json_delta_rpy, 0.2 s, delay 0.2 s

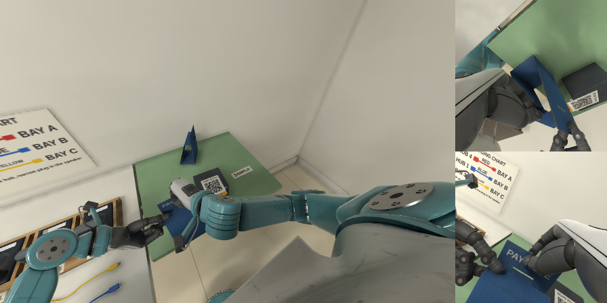R 415 -40 163, 37 29 -88, 92 1 39, 0, tips 17 52 121, 16 61 125, 7 45 63. L 393 3 136, 1 -100 0, 22 0 98, 0, tips 16 -41 124, 17 -51 125, 6 -45 62. Base. Camera 129 -45 592, 62 -40 -68, -54 -84 0

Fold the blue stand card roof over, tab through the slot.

{"left": {"position": {"x": 1.9, "y": -0.1, "z": 0.2}, "rotation": {"roll": -0.1, "pitch": -1.2, "yaw": 0.0}}}
